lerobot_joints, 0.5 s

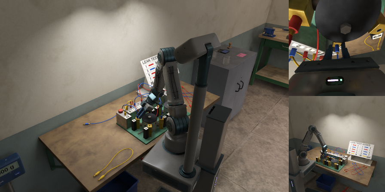R joints 36 24 -6 136 -112 -41 31, 411 -136 119, 40 42 -82, -73 69 -1, 27. Torso joints 584. Base. Camera -320 988 1094, 45 -73 -52, -85 -53 1
{"j1.pos": 36.2, "j2.pos": 24.1, "j3.pos": -5.6, "j4.pos": 135.6, "j5.pos": -112.3, "j6.pos": -41.3, "j7.pos": 31.1, "grip.pos": 25, "t1.pos": 583.6, "forward.pos": 0.0, "left.pos": 0.0, "turn_left.pos": 0.0}

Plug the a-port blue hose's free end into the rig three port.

{"j1.pos": 36.3, "j2.pos": 22.6, "j3.pos": -6.5, "j4.pos": 135.6, "j5.pos": -114.4, "j6.pos": -42.5, "j7.pos": 32.8, "grip.pos": 23, "t1.pos": 583.6, "forward.pos": -0.1, "left.pos": -0.1, "turn_left.pos": 0.0}
